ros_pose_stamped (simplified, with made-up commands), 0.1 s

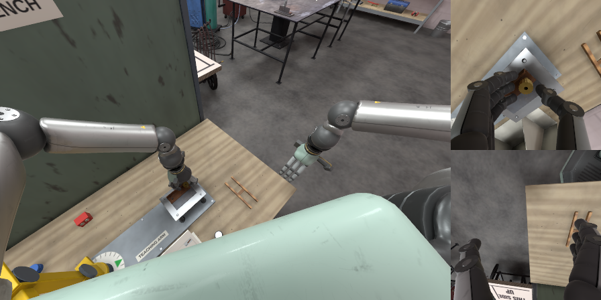R 376 -421 216, 15 -8 -99, -48 87 -14, 126, tips 0 -86 138, 23 85 140, 0 85 140, -23 84 140. L 449 70 141, -1 0 -100, -35 -94 1, 35, tips 0 26 145, 23 -22 145, 0 -27 147, -23 -22 145. Base. Camera 124 -22 836, 54 -16 -83, -28 -96 0
right_pose: {position: {x: 0.3758, y: -0.4211, z: 0.2155}, orientation: {x: -0.253, y: 0.964, z: -0.057, w: 0.063}}
right_gripper: {position: 0.1261}
right_thumb: {thumb_x: 0.0000, thumb_y: -0.0863, thumb_z: 0.1383}
right_index: {index_x: 0.0230, index_y: 0.0848, index_z: 0.1403}
right_middle: {middle_x: 0.0000, middle_y: 0.0849, middle_z: 0.1401}
right_ring: {ring_x: -0.0230, ring_y: 0.0845, ring_z: 0.1402}
left_pose: {position: {x: 0.4492, y: 0.0698, z: 0.1405}, orientation: {x: 0.984, y: -0.180, z: -0.006, w: 0.003}}
left_gripper: {position: 0.0351}
left_thumb: {thumb_x: 0.0000, thumb_y: 0.0262, thumb_z: 0.1446}
left_index: {index_x: 0.0230, index_y: -0.0221, index_z: 0.1455}
left_middle: {middle_x: 0.0000, middle_y: -0.0266, middle_z: 0.1466}
left_ring: {ring_x: -0.0230, ring_y: -0.0219, ring_z: 0.1454}
base: {forward: 0.0000, left: 0.0000, turn_left: 0.000}

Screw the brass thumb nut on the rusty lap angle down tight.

right_pose: {position: {x: 0.3755, y: -0.4214, z: 0.2155}, orientation: {x: -0.253, y: 0.964, z: -0.057, w: 0.063}}
right_thumb: {thumb_x: 0.0000, thumb_y: -0.0866, thumb_z: 0.1382}
right_index: {index_x: 0.0230, index_y: 0.0852, index_z: 0.1400}
right_middle: {middle_x: 0.0000, middle_y: 0.0848, middle_z: 0.1401}
right_ring: {ring_x: -0.0230, ring_y: 0.0851, ring_z: 0.1404}
left_pose: {position: {x: 0.4492, y: 0.0700, z: 0.1400}, orientation: {x: 1.000, y: 0.006, z: -0.005, w: 0.003}}
left_gripper: {position: 0.0343}
left_thumb: {thumb_x: 0.0000, thumb_y: 0.0267, thumb_z: 0.1444}
left_index: {index_x: 0.0230, index_y: -0.0246, index_z: 0.1463}
left_middle: {middle_x: 0.0000, middle_y: -0.0257, middle_z: 0.1465}
left_ring: {ring_x: -0.0230, ring_y: -0.0239, ring_z: 0.1461}
base: {forward: -0.0001, left: 0.0001, turn_left: 0.000}
